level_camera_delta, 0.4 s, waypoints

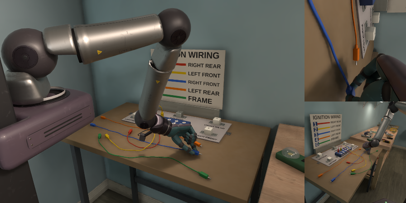R 137 479 773, 61 68 -41, 56 0 83, 3, tips 15 32 124, 16 56 126, 7 44 68, -10 40 60, -21 39 54. Base. Camera 503, -2 33 94, 100 5 0

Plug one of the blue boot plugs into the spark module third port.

R494454533520498520497t501509498i501491497m500500496r500501497l500501497
